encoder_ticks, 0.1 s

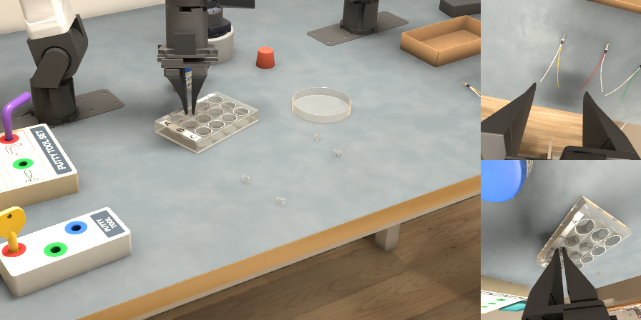R joints 53 -13 137 55 109 87, 191 -145 827, 27 -17 -95, 56 83 2, 7. L joints 1 26 75 81 90 -1, 398 295 912, -3 -1 -100, 4 100 -1, 75. Camera 1064 -676 1386, -69 49 -54, 57 82 2
2655,1897,3606,2669,3283,3043,7,2058,2346,2896,2968,3067,2032,75

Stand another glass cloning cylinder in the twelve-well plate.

2655,1900,3606,2668,3283,3044,0,2058,2346,2896,2968,3067,2032,75
